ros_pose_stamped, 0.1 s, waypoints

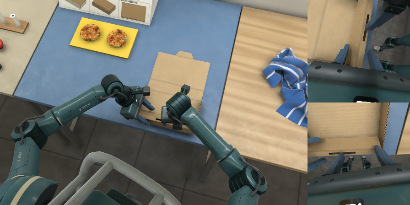R 482 -42 59, 9 0 -100, 19 -98 2, 83. L 488 70 45, -2 -56 -83, -100 0 3, 52. Base. Camera 67 -105 1184, 38 14 -91, 28 -96 -3
right_pose: {position: {x: 0.4817, y: -0.0421, z: 0.0586}, orientation: {x: 0.994, y: 0.096, z: 0.044, w: 0.006}}
right_gripper: {position: 0.0828}
left_pose: {position: {x: 0.4880, y: 0.0700, z: 0.0445}, orientation: {x: 0.680, y: -0.671, z: 0.199, w: 0.218}}
left_gripper: {position: 0.0516}
base: {forward: 0.0000, left: 0.0000, turn_left: 0.000}

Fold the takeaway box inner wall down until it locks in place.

right_pose: {position: {x: 0.4799, y: -0.0428, z: 0.0473}, orientation: {x: 0.995, y: 0.097, z: 0.038, w: 0.011}}
right_gripper: {position: 0.0830}
left_pose: {position: {x: 0.4902, y: 0.0678, z: 0.0325}, orientation: {x: 0.680, y: -0.671, z: 0.198, w: 0.219}}
left_gripper: {position: 0.0396}
base: {forward: 0.0000, left: -0.0002, turn_left: -0.001}
